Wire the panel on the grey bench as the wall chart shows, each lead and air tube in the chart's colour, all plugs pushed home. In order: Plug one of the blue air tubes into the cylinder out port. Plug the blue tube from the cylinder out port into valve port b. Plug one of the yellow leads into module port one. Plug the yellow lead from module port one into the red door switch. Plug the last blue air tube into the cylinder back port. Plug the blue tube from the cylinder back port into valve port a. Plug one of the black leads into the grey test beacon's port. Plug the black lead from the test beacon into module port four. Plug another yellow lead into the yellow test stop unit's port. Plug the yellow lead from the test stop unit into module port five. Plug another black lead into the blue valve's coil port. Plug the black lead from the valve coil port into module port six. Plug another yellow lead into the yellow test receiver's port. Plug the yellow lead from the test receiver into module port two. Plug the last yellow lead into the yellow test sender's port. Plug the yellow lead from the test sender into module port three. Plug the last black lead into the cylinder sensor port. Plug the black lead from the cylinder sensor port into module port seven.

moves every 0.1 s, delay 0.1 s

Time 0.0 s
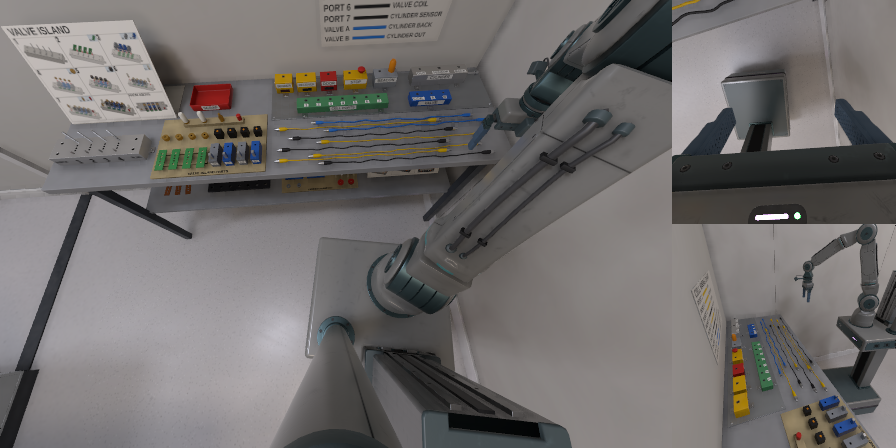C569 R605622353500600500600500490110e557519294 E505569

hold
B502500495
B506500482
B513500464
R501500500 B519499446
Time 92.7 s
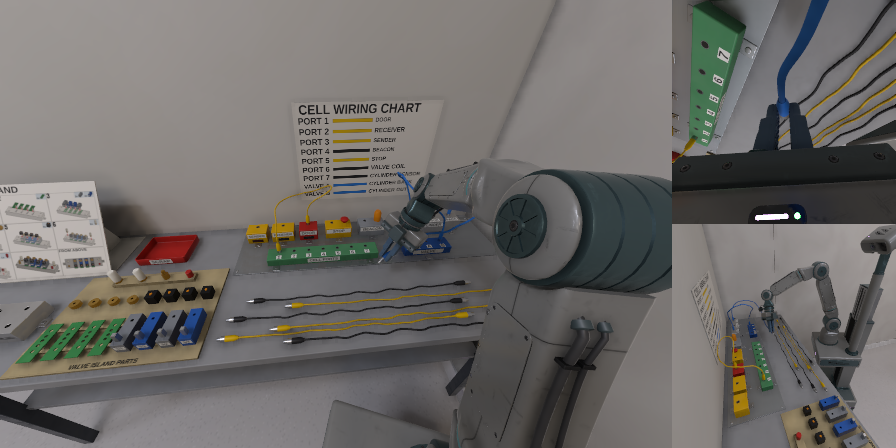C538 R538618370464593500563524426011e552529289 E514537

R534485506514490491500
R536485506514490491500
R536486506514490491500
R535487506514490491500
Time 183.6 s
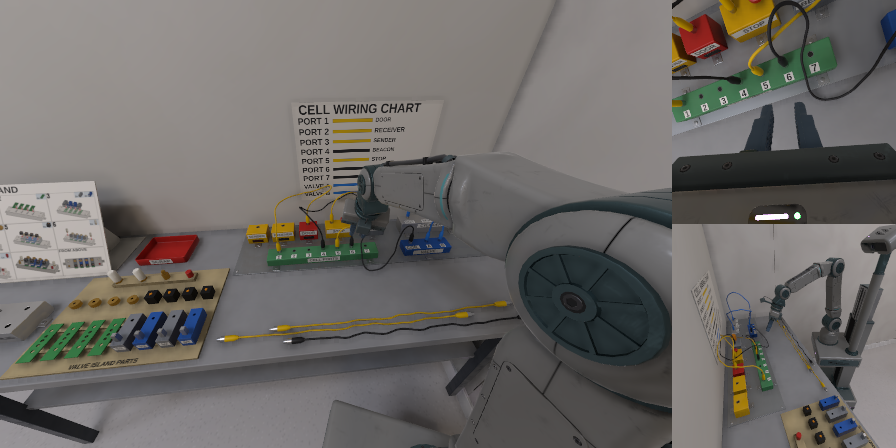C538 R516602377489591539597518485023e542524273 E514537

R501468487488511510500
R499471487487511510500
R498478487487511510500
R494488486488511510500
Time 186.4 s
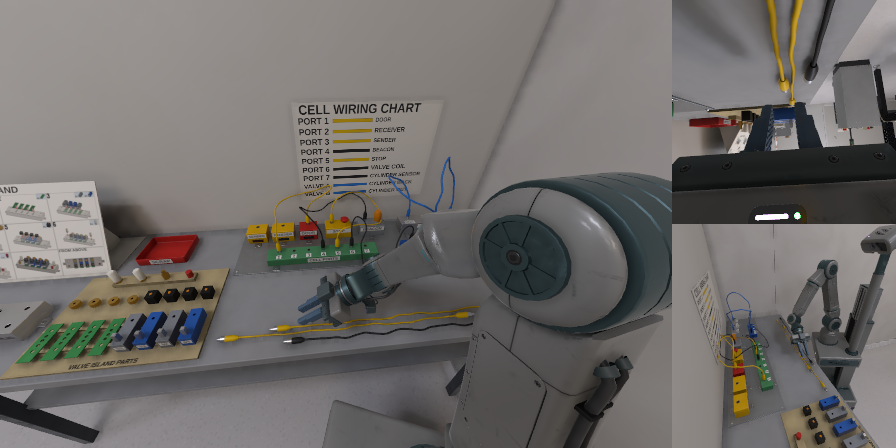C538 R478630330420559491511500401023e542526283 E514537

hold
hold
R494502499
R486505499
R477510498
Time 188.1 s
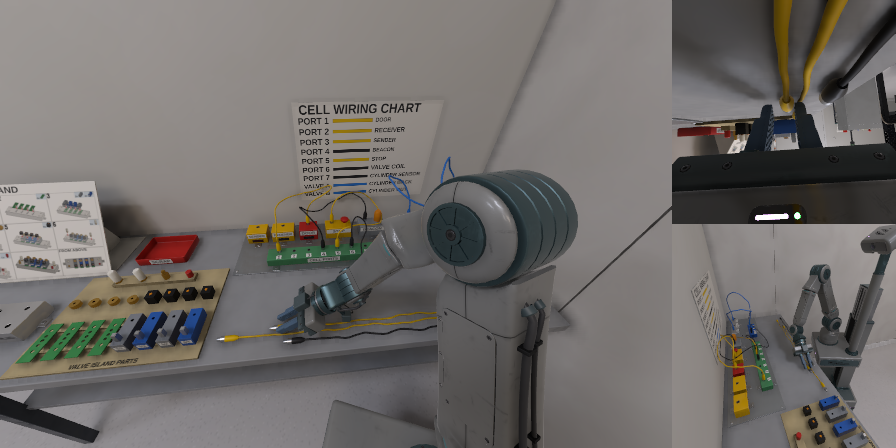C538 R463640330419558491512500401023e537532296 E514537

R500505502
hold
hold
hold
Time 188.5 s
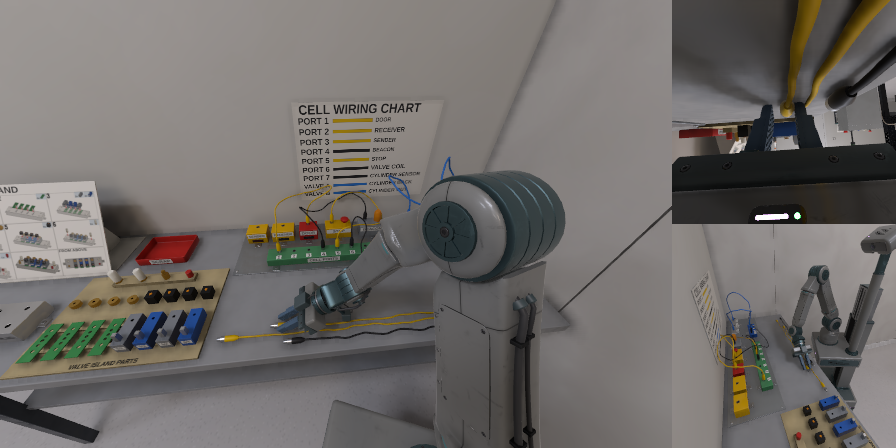C538 R463642331419558490512500401023e537533298 E514537

R500500500500500500477
hold
hold
hold
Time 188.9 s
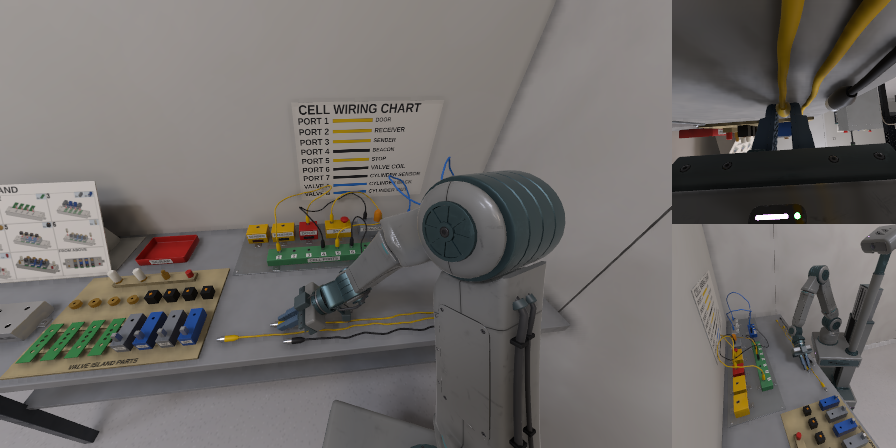C538 R463642331419558491512500401013e537533298 E514537

R500497500
R500493500500499499500
R500486501502498498500
R500480503504496496500
R499475507507493495500
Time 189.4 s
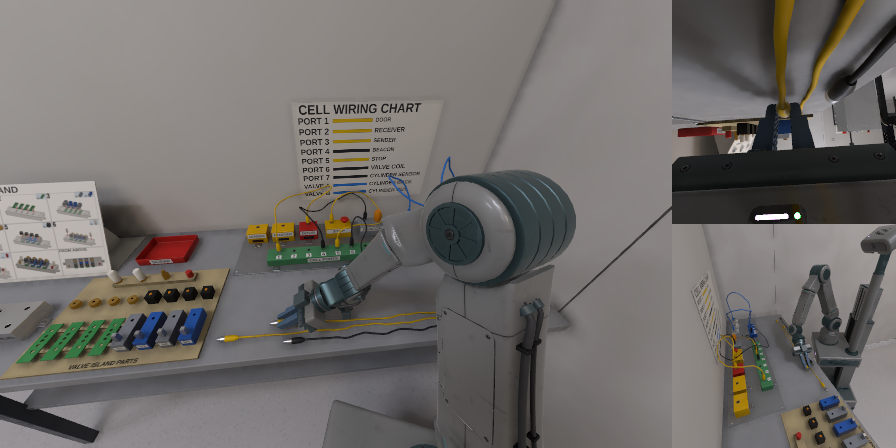C538 R463639331420560490513501401013e537531295 E514537

R498474512509491493500
R498476517511490492500
R498477521512489492500
R497478523513488492500
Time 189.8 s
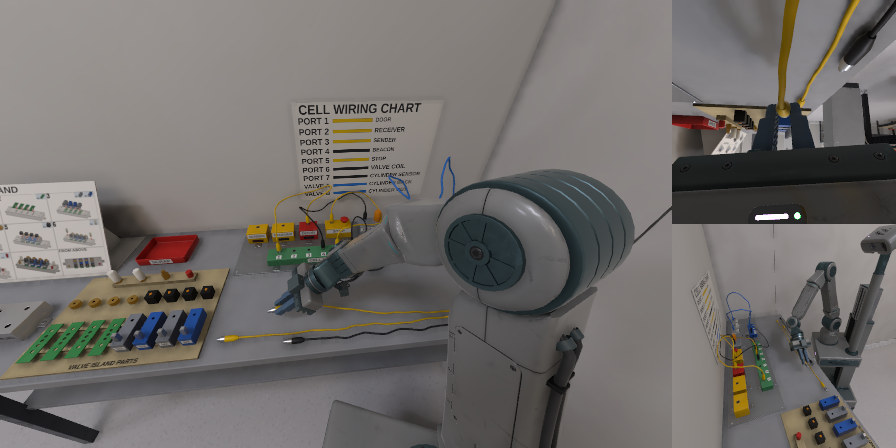C538 R463629336427568489525511404013e537528287 E514537

R497478524513488492500
R497479524513488492500
R497479525513488492500
R497480525513489492500
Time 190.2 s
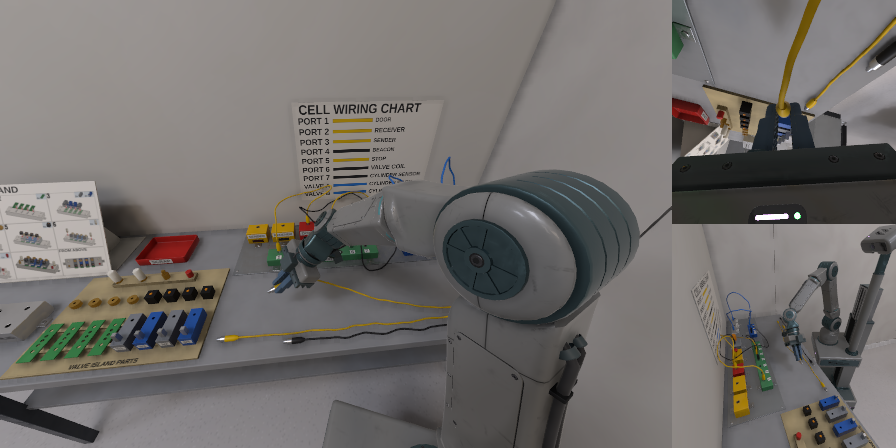C538 R462620345438578491543524413013e535528286 E514537

R497480526513489492500
R497480526512488492500
R497481527512488491500
R497482527513488491500
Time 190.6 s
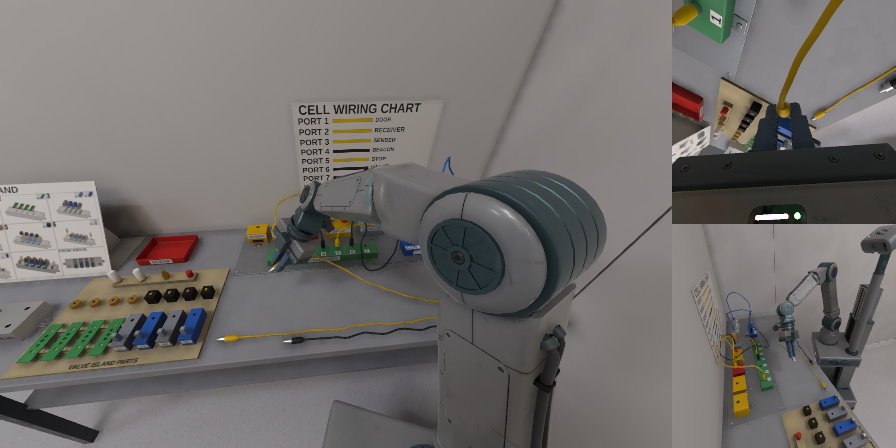C538 R461612356448585496560533427013e533529288 E514537

R497481526513488492500
R497481527513488492500
R497481527513488492500
R497483527513489492500
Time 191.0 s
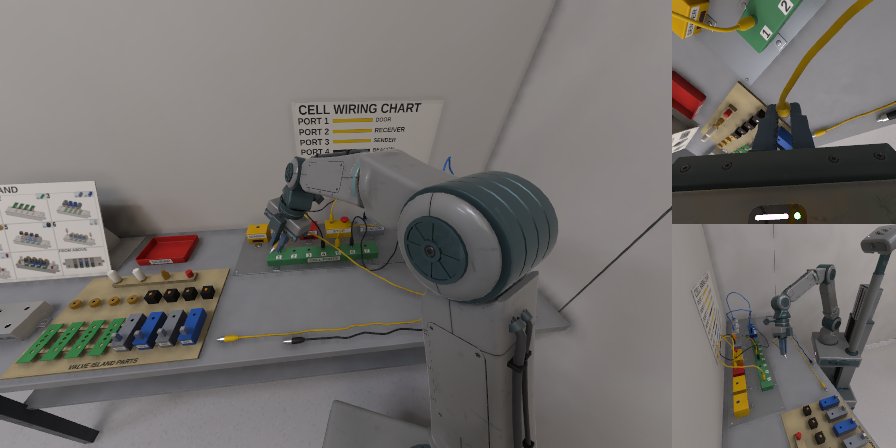C538 R459604367459591504575536445013e529531292 E514537

R497484527513489492500
R497488529513488492500
R496493530513488492500
R497498531513488492500
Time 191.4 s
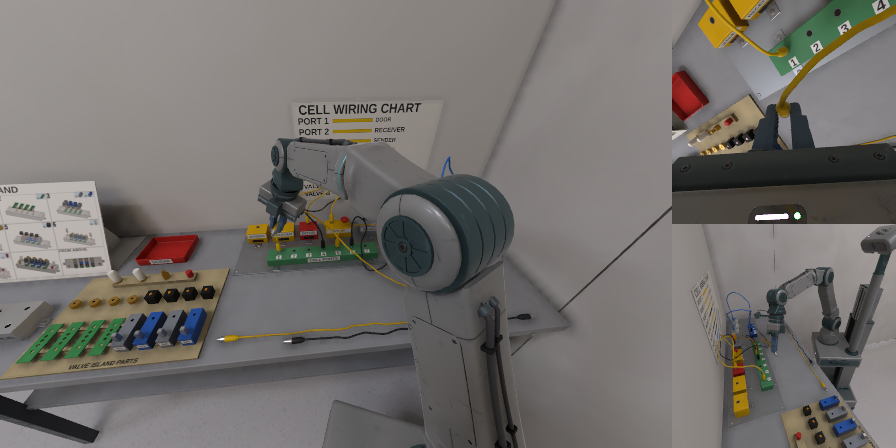C538 R458597379468594515587535465013e525534297 E514537

R497501532513488491500
R497502532513488491500
R496503532513489492500
R497503532513489492500
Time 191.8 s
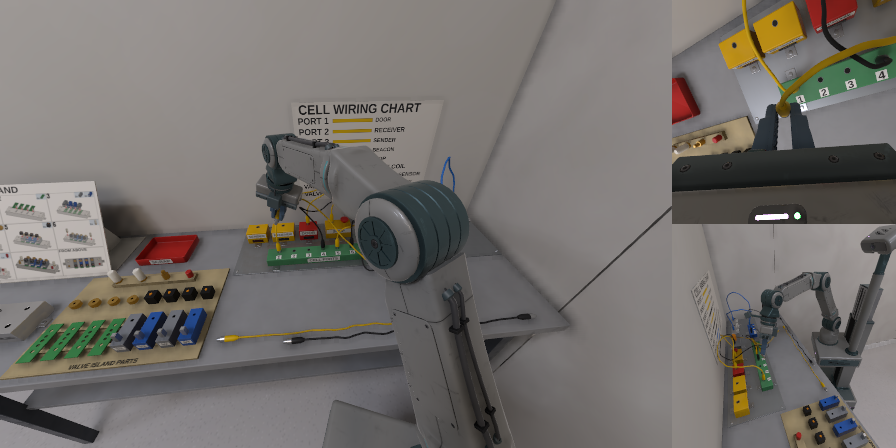C538 R457597392477594526595528487013e520539303 E514537

R497504531513489492500
R496507530513488492500
R496511527513488492500
R495516525513489492500
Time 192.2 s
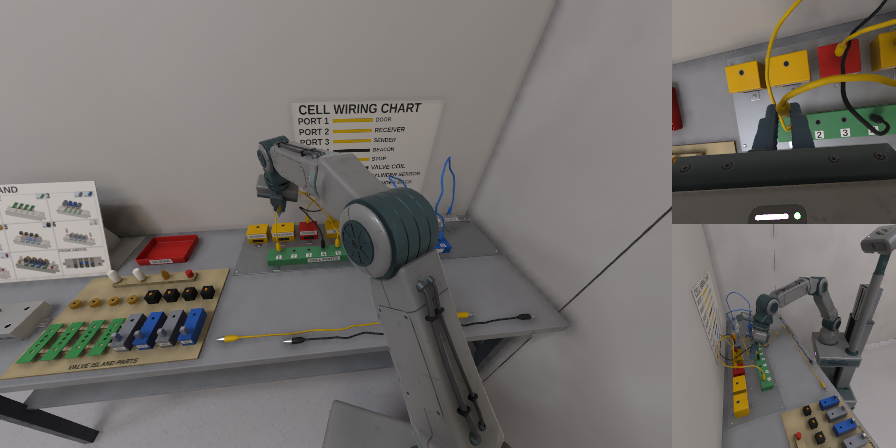C538 R455599405482590540598517507013e516544309 E514537

R494521523512489493500
R494525522511491494500
R494529522509493495500
R494530520506495497500
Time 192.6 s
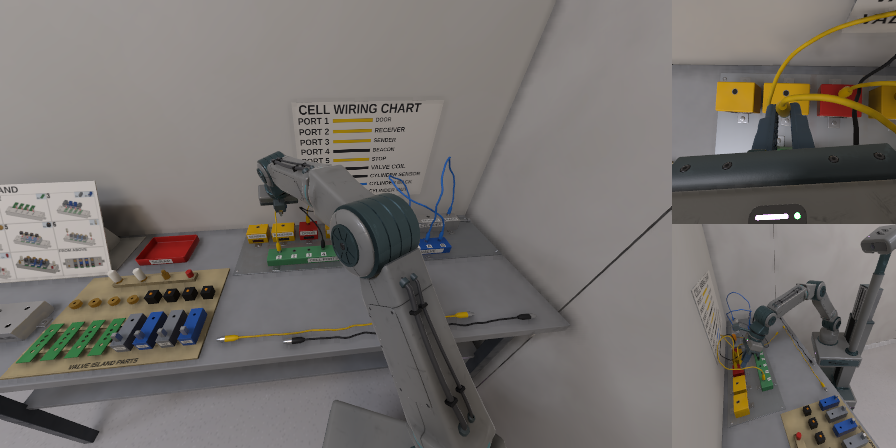C538 R453608415484584552597504524013e513548312 E514537

R495528517
R497521513502499500500
R498514507501500500500
R499508502
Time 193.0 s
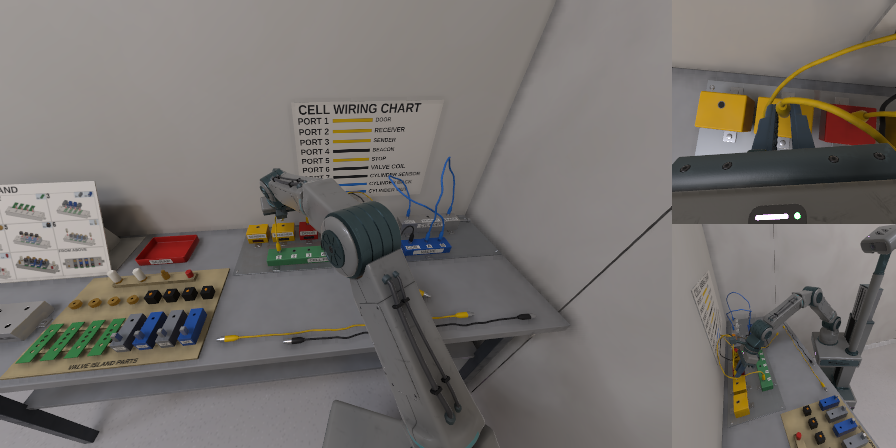C538 R451619422483582556596500528013e509555317 E514537

hold
hold
R501500500
hold
hold
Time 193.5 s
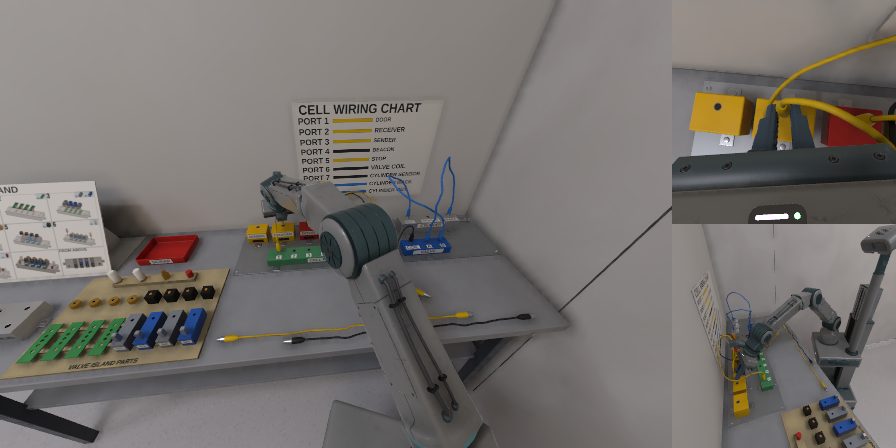C538 R451621422484581556596500528013e509556318 E514537

R500500500
R500502500
R500504500
R500506500
R500506500
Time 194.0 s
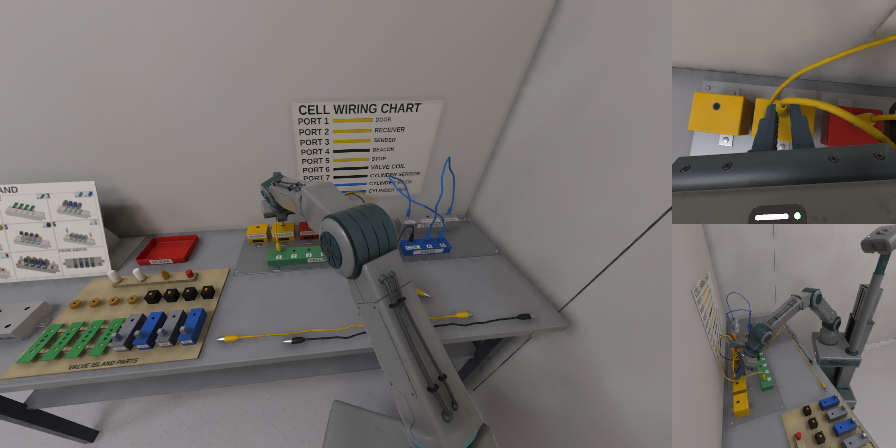C538 R451622422484581556596500528013e509556318 E514537

R500506500
R500506500
R500506500
R500506500
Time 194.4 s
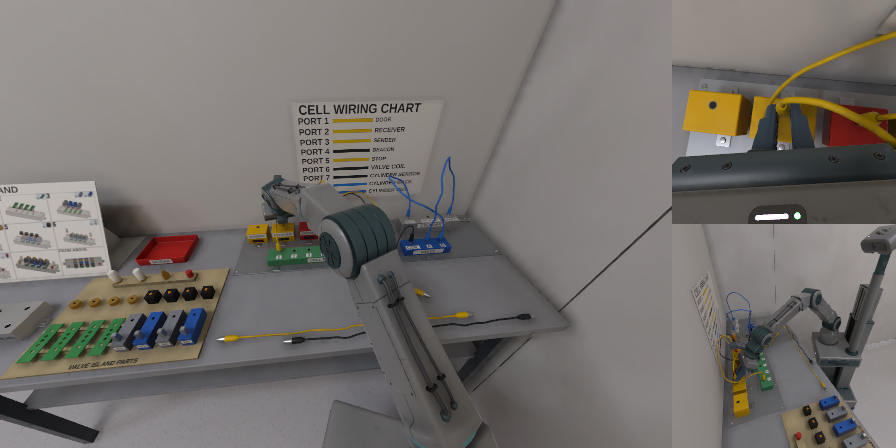C538 R451624422484581556596500528013e508556319 E514537

R501508500
R501509500
R500510500
R500511500
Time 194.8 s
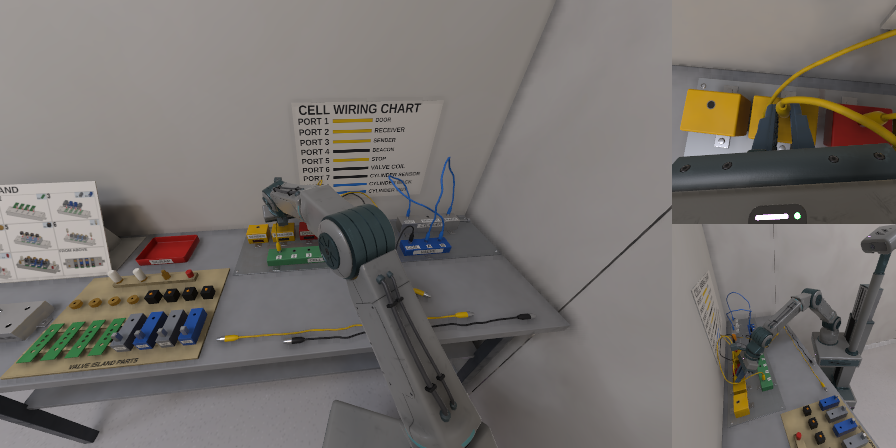C538 R450626423483581557596500528013e508556319 E514537

R500513500
R500515500
R501516500
R501515500
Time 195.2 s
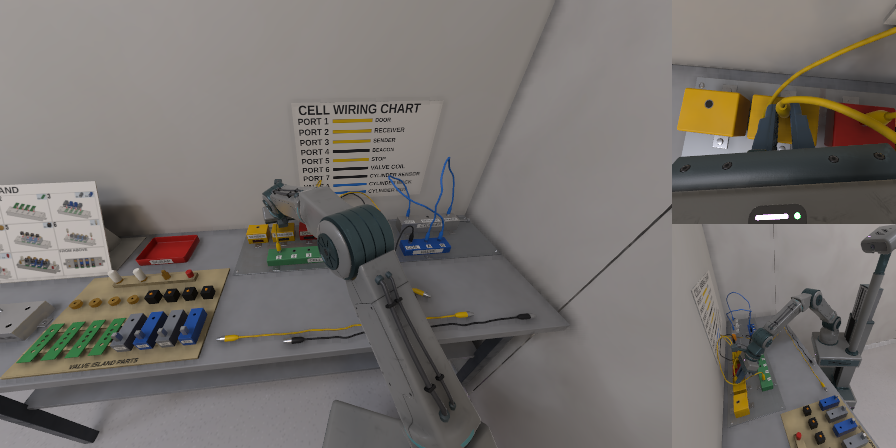C538 R450627423483580557596500528013e508557319 E514537

R501518500
R501520500
R500502501499500499500
R500502501498500499500
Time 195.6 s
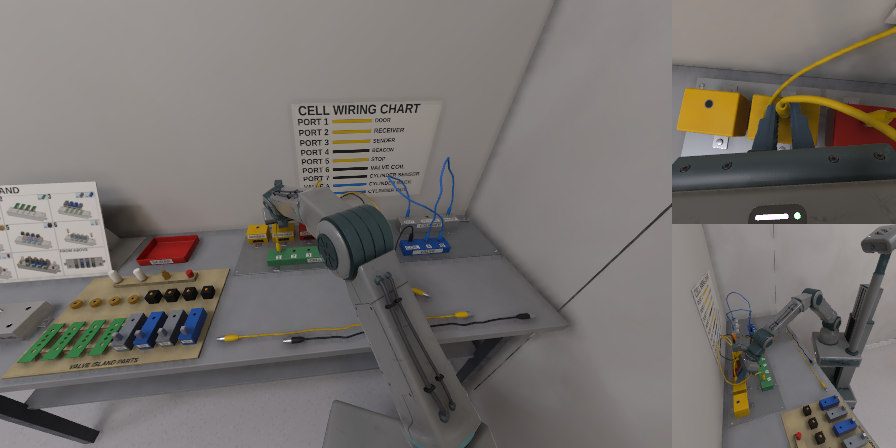C537 R450627423482579558596500528013e507557319 E514537

hold
hold
hold
hold
R501501500498500499500
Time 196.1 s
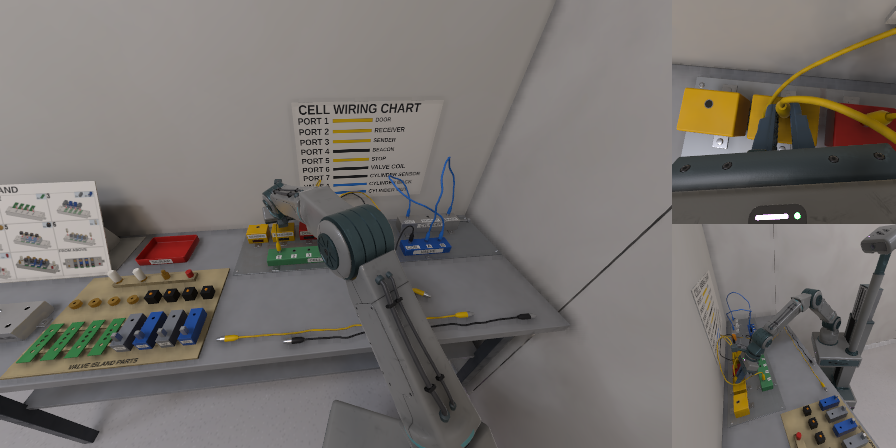C538 R450627423483580557596500528013e508557319 E514537

R501499500
hold
hold
R501499500500500500510
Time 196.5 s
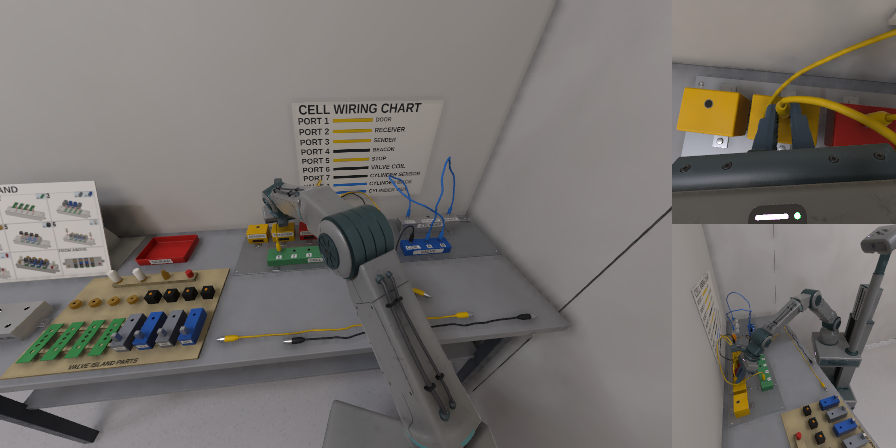C538 R450627422483581556596500529013e508557319 E514537

hold
R500498499
R501495497
R502489492
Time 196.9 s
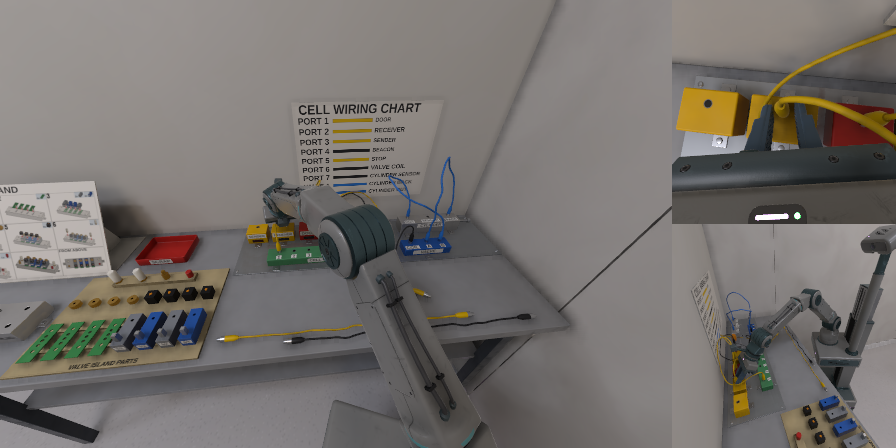C538 R451627422483581556596500529023e508557319 E514537

R505479485499500499500
R506469478498499498500
R508460473495498497500
R509456469492497495500
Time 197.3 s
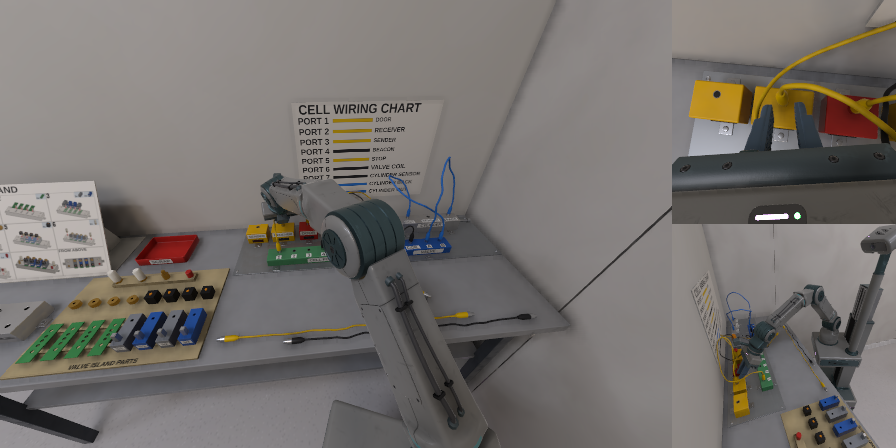C538 R452619417484582555596499529023e511551314 E514537

R510453469489495492500
R510452469487494490500
R512454471486494489500
R514459472485494488500
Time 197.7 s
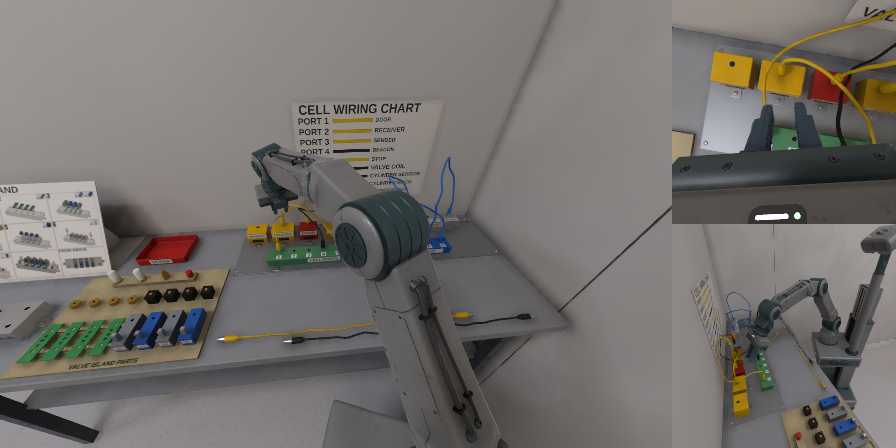C538 R456600404489590542593494535023e515545309 E514537

R520468470485493488500
R527480468485493488500
R536491466485494489500
R541500465485494489500
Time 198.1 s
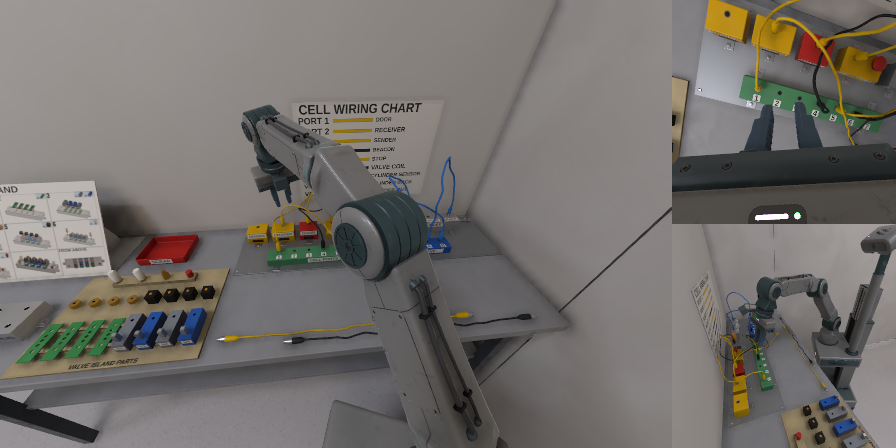C538 R464586392502597523588488546023e515545309 E514537

R545509468485493488500
R547516473485493488500
R548523480485494489500
R550527485485494489500
